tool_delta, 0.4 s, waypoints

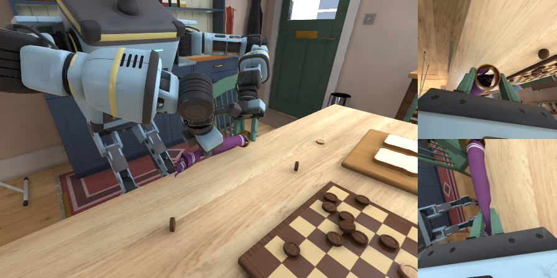R -13 302 493, 7 87 49, 56 38 -74, 14. L 113 324 603, -13 74 -66, 81 -31 -51, 50. Base. Camera 388, 0 48 88, 100 1 0

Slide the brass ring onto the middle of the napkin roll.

R500500500500500500486 L489500508517486518490 B500500500
